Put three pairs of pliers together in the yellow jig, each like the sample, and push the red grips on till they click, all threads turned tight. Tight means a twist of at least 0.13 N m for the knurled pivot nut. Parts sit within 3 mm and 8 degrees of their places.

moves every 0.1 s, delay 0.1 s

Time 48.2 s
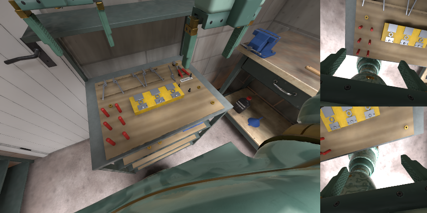C556 R529543314500600500593500537110e597513316 L455537318500600500593500536110e408495264

hold
R500500499
R498501498499500501500
R495502497497501503500 L500499499
R492503496495502505500
R489505493494503507500e502511503
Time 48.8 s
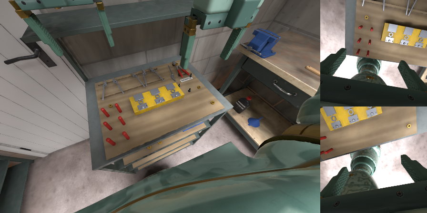C556 R528544313497600497593503536110e597514317 L455537318500600500593500536110e408495264

R486506490491504509500e502511502
R483505488488505511500
R479504485485507513500
R476501482482510515500
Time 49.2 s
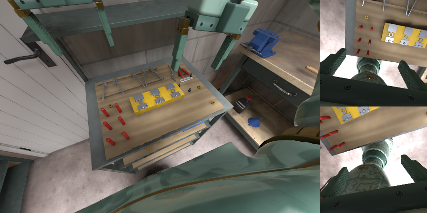C556 R521546309483597484594521528110e598519318 L455537318500600500593500536110e408494264

R474497480477513516500
R473491479473515516500
R472484479468517517500
R472475481463520516500
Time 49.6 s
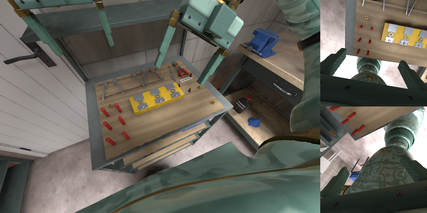C556 R510544301457580459589546498110e599530320 L455537318500600500593500536110e408494264

R474467487457522515500
R477459496452523514500
R481453508447524512500e512531489
R487450522442524510500e512532487
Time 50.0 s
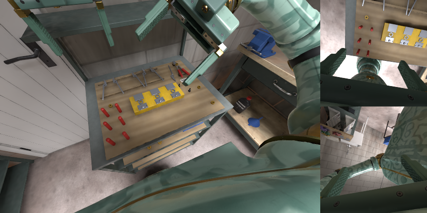C556 R500529297428535441569543441110e602541318 L455537318500600500593500536110e408494264

R494452537437523509500e514531484
R501457552434522508500e515528482
R509467566431520507500e515525480
R516481576429518508500e515523478
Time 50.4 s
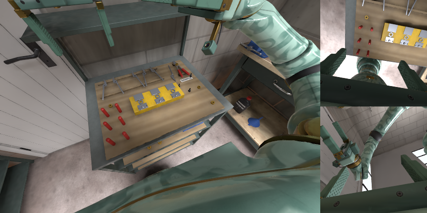C556 R498511314409478464541476412110e608553312 L455537318500600500593500536110e408494264

R523497583429517509500e515520477
R530515585429517510500e515517477
R536532583430516512500
R539547575432517513500
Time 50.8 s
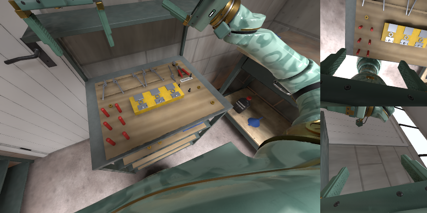C556 R509512349412459523533412466110e614560302 L455537318500600500593500536110e408494264

R542560564435517513500
R544569551439518513500
R544574538443519512500
R543575524447519511500
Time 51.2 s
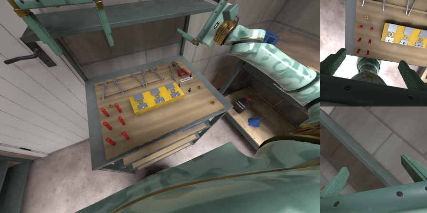C556 R527538374430488570551423538110e620563293 L455537318500600500593500536110e408494264

R541573512452520510500e509497485
R539569501456520508500e508498486
R536562493461519506500e507497488
R532555488466517505500e506494491
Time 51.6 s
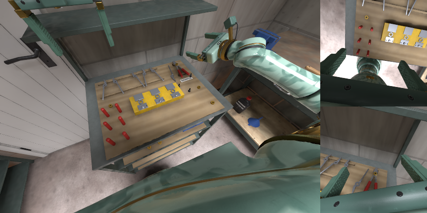C556 R544568378450532580573467559110e624562287 L455537318500600500593500536110e408495264

R528547485471516503500e506494492
R524539483475514502500e505494494
R520530483480512501500e503495496
R516523486484510500500
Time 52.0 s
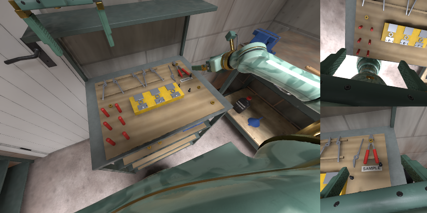C556 R555586371464560571587493550110e626561283 L455537318500600500593500536110e408495264

R511516489488507500500
R507509493493504500500
R504504497
hold
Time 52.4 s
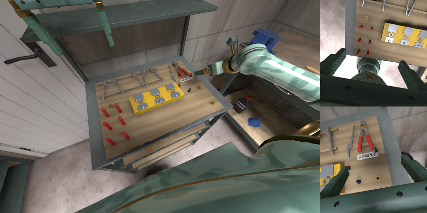C556 R559592367470570565591500542110e627559281 L455537318500600500593500536110e408495264

R500500499
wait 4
R500499499
hold
hold
R496503504497496497460 L494513498503500501460
R494506509495493495460e497473522 L487527496507499503460
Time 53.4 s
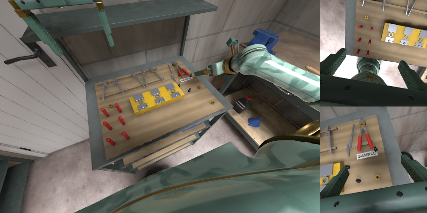C556 R559592367470570565591500542110e627560281 L455537318500600500593500536110e408495264

R495508513494491493460e492488523 L481536494509499503460
R495509514493490493460e486513521 L480537493509499503460
R493510514492488492460 L480540493510499504500
R491511515492487491500 L478544493511499505500
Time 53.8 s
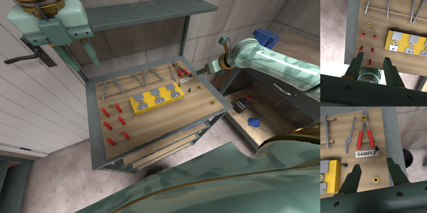C556 R557596372469578555585496553040e624556290 L448551316496599511593499537030e398502261

R491512516492487491500 L476547492511499505500
R491511516491487491500 L476546491511499505500
R491511516491486491500e481508517 L477545491511499505500e476534487
R492511516492486491500e467508528 L477545492512499504500e478536486
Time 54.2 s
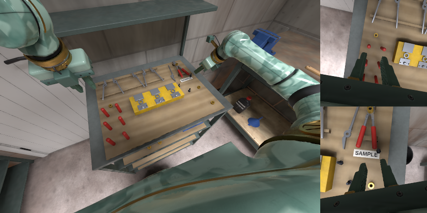C556 R553602379471588538572494569029e613566301 L438570313488596527592500539030e387513256

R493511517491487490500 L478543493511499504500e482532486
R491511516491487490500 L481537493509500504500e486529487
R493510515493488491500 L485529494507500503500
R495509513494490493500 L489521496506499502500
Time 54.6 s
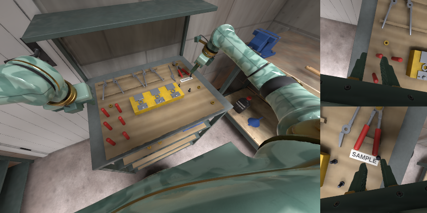C556 R550607386477595519555496583029e598568313 L429588311482589541592500540030e379527250

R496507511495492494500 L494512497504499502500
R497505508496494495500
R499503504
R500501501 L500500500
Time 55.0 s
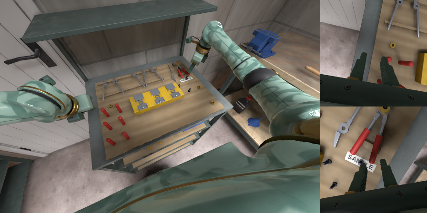C556 R547610390484598508543500590029e586567320 L426594309479586546591500541030e377532248

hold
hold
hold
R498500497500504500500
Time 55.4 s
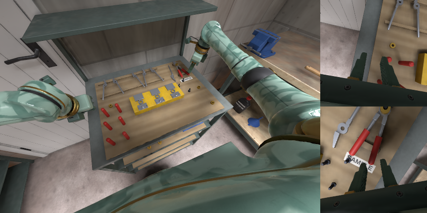C556 R547611391484598508543499590029e585567321 L426594310479586546591500541030e377532248

R495499495500509500500
R492499493500513500500 L500499499
R490500491500515500500
R490500490499517500500
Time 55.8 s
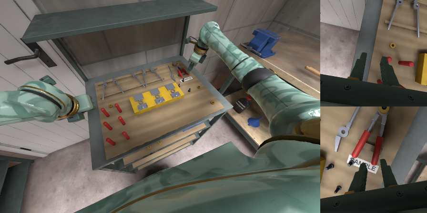C556 R545610389486598510553499585029e586567320 L426594310479586546591500541030e377532248

R490500491499517501500
R490500491500517501500
R490500491500516500500
R490499491499516500500
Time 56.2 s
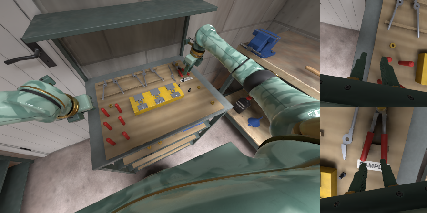C556 R541611385488598514572499569029e588568319 L426594310479586546591500541030e377532248

R490500491499516500500
R491500492500514500500
R492500493500512500500
R494500494499509501500
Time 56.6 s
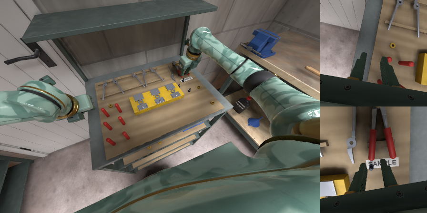C556 R537611382492598516586499551029e587568319 L426594310479586546591500541030e377532248

R496500496500506501500
R499500498500503500500
R500499499
hold
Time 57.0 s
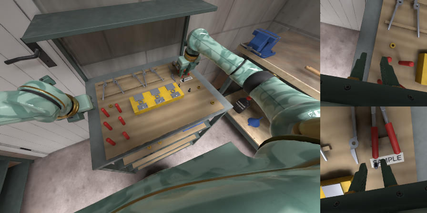C556 R535611380493598517591499542029e587569319 L426594310479586546591500541030e377532248

hold
R502507497
R504514494
R504517495
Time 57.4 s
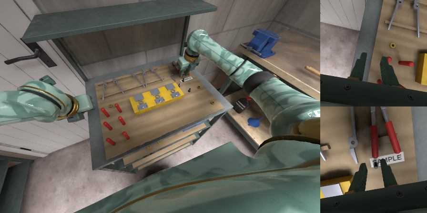C556 R535613380493598516591499542029e588569319 L426594310479586546591500541030e377532248

R503514497
R502508499
hold
hold
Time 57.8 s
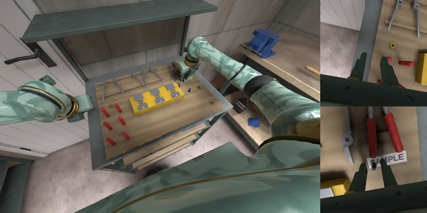C556 R536618379493598516591500542029e589571317 L426594310479586546591500541030e377532248

R500500499500500501471
hold
R500499500500500500500
R500499500
hold
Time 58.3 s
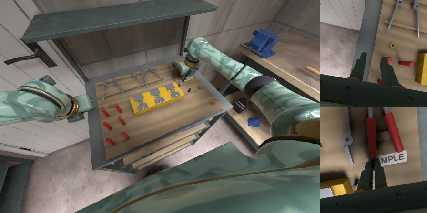C556 R536618379492598516591500542006e589572317 L426594310479586546591500541030e377532248

hold
hold
R498487496500499500500
R494476491500498500500
R486475479500495500500
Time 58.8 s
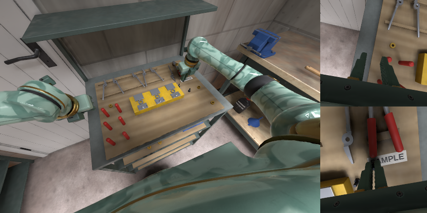C556 R536616378492598516591500542006e589571317 L426594310479586546591500541030e377532248

R477480468500492500500
R471486462500491500500
R471489461499491500500e496501502
R473493464499491501500
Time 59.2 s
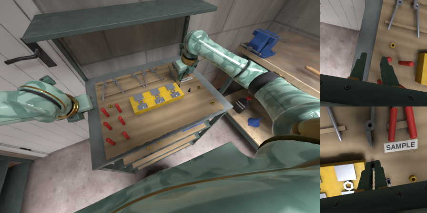C556 R527607367491598517586499551006e591568317 L426594310479586546591500541030e377532248

R477497469499492501500
R483499476499494500500
R488499483499496500500
R493500491
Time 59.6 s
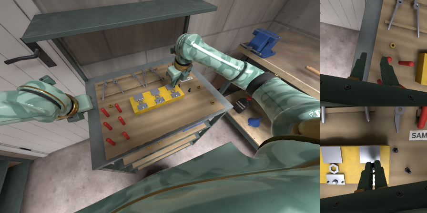C556 R518605354488598515580500560006e589569318 L426594310479586546591500541030e377532248

hold
hold
hold
R502502498501500500500
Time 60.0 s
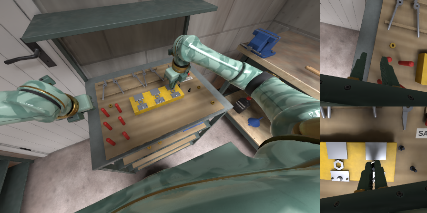C556 R516605352488598514579501561006e588569318 L426594310479586546591500541030e377532248

R504505497
R504507497
R502507498
R501507498
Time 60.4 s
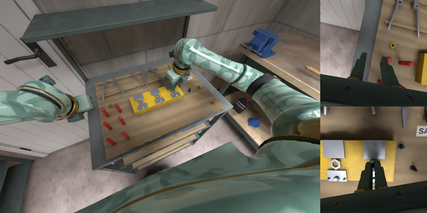C556 R517608351488598515579500561006e589570317 L426594310479586546591500541030e376532248

R500506499
R500503500501500499500
hold
hold
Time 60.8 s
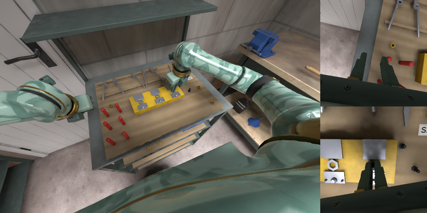C556 R517610351489598516579499561006e589571317 L426594310479586546591500541030e377532248

R500500500500500501514
hold
R500500500500500500500
hold
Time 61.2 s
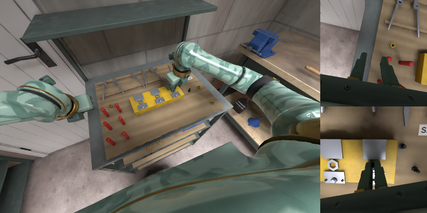C556 R517610351488598516579500561006e590571317 L426594310479586546591500541030e377532248

hold
hold
R501498499
R501489499
R504480500500501500508
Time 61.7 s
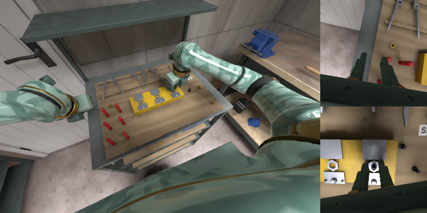C556 R517610351488598515579500561020e590571317 L426594310479586546591500541030e377532248

R517483504500504500500
R531494509500508500500e521493492
R538505511499510499500e525499486
R539512511499510499500
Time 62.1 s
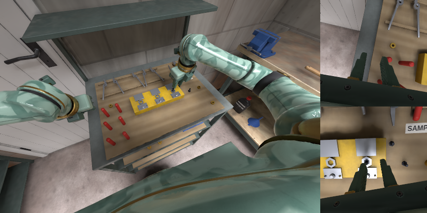C556 R524604353489598516582500557028e595567316 L426594310480586546591500541030e377532248

R534514510500509500500
R528512508500508500500
R521508506500506499500
R515506504500504499500
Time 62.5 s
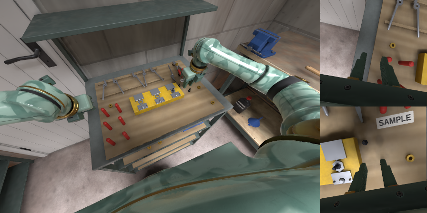C556 R539610357492598516589500545028e603566310 L426594309479586546591500541030e376532248

R508503502
hold
hold
R500500499
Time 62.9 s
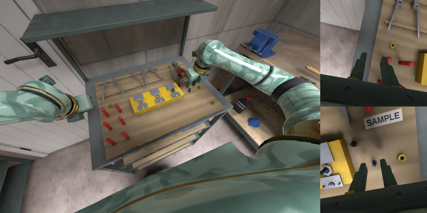C556 R543611358494598517591499542028e605566308 L426594309479586546591500541030e377532248

R500501499
R500507499
R500513498
R501514498
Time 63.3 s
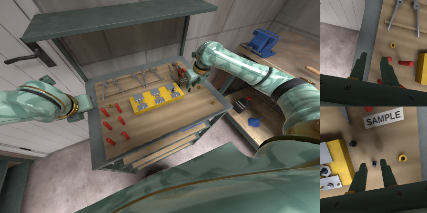C556 R543613358494598517591499542028e606567308 L426594309479586546591500541030e377532248

R501512499500501501500
R500507500
R500502500500500500500
hold
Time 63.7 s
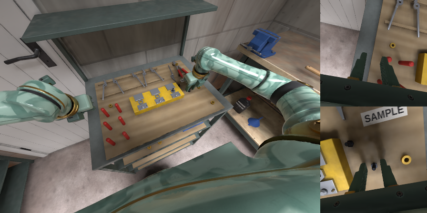C556 R543618358493598516591500541028e606569307 L426594309479586546591500541030e376532248

R500499500500500500472
hold
hold
hold
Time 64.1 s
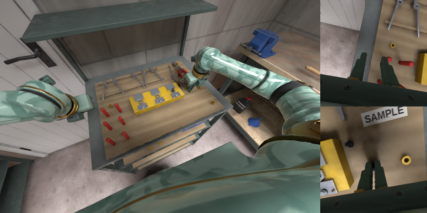C556 R543618358493598516591500541006e605569307 L426594309479586546591500541030e377532248

hold
hold
R496486497
R489473495
R473470489
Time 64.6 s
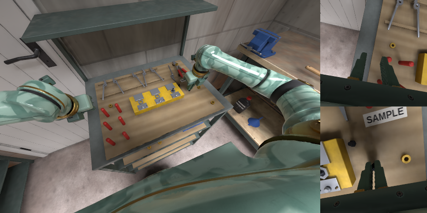C556 R542614357493598517591500541006e605568307 L426594309479586546591500541030e376532248

R459475484
R452478482
R450483482
R449493482e459504520
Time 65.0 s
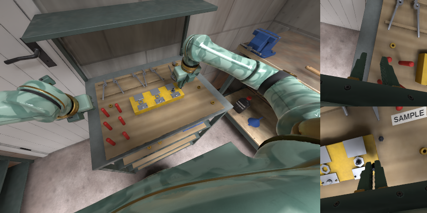C556 R524603351493598517591499541006e596565315 L426594309479586546591500541030e377532248

R449502482e457509515
R453508483e459509511
R459508485e465508507
R471508489
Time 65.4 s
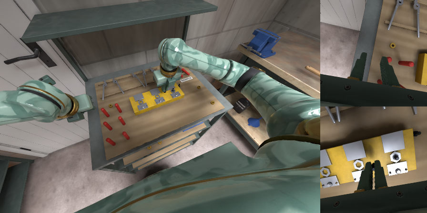C556 R504605344493598517591499541006e579568323 L426594309479586546591500541030e377532248

R481507493
R491504496
R497501498
hold
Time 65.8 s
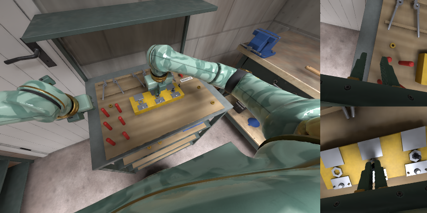C556 R496607341493598517591500541006e570570324 L426594309479586546591500541030e377532248

hold
hold
R500502500501500500500
R500504500
R499506500501500500500
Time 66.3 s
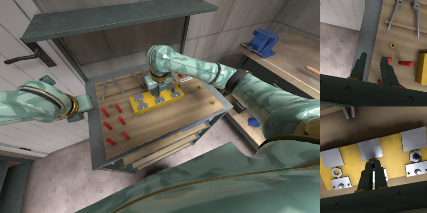C556 R496608342493598517591500541006e571570323 L426594309479586546591500541030e377532248

R500506500
hold
hold
R500500499
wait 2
R500500500
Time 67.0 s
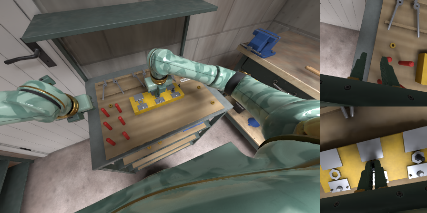C556 R496610342493598518591499541006e570572323 L426594310479586546591500541030e377532248

R500500500500500500514
hold
hold
hold
R501492499
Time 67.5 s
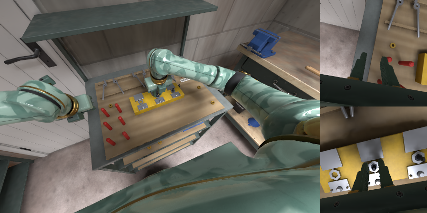C556 R496610342493598518591499541020e570572323 L426594309479586546591500541030e377532248

R501479500500501500500
R505476503499505500508
R510486507498512500500
R514495510497517501500e508494501
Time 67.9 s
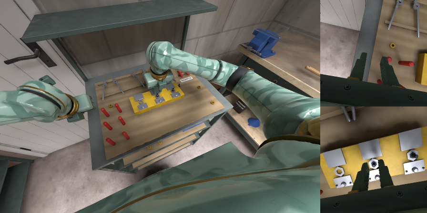C556 R497604342493598518592500539024e571567325 L426594310479586546591500541030e377532248

R516499512497519501500
R516500512498519501500
R516500511498519501500
R516501511497519501500
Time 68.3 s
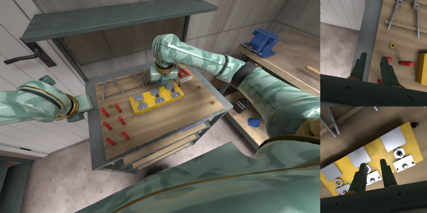C556 R503603347496599516599502513028e575564325 L426594309479586546591500541030e377532248

R516501511497518501500
R515501512497518501500
R515500512498519501500
R516500511498519500500
